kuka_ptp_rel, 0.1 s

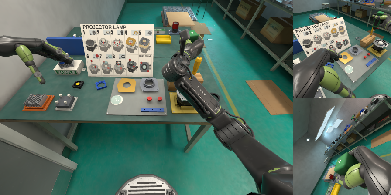R joints 45 16 -41 103 -41 -86 148, 635 -179 303, 99 11 1, 11 -99 -1, 10, tips 15 30 123, 22 59 125, 4 52 125, -12 56 121, -28 73 109. L joints 54 71 -26 100 111 -79 17, 441 293 287, -21 -54 -82, -93 36 1, 96, tips 15 12 123, 21 -106 124, 4 -106 125, -13 -107 122, -28 -104 102. Torso joints 398. Base. Head -1 51. Camera 100 1 554, 63 -1 -78, -2 -100 0

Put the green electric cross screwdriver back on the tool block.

R: PTP_REL {A1 1.26, A2 -1.91, A3 -0.37, A4 -5.26, A5 -2.22, A6 -0.38, A7 2.41}
R: GRIP(0.0)
L: PTP_REL {A1 0.08, A2 0.00, A3 0.00, A4 0.06, A5 -0.01, A6 -0.04, A7 0.10}
